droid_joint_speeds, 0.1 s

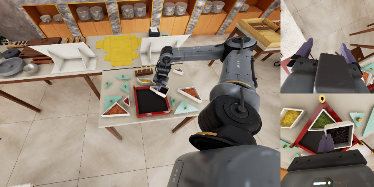R joints 85 97 -104 114 -72 -7 16, 290 -525 117, 0 0 -100, -100 2 0, 3. L joints 55 -1 -2 62 2 -87 1, 774 227 284, 50 0 -87, 0 -100 0, 94. Torso joints 455. Base. Head -61 58. Camera 193 -60 774, 25 -46 -85, -88 -48 0

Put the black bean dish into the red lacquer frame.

[-0.12, -0.24, -0.06, 0.07, 0.16, -0.13, 0.64, 1.00, 0.01, 0.00, 0.00, -0.01, 0.00, 0.00, 0.00, 0.00, 0.000, 0.000, 0.000, 0.00, 0.00, 0.00]
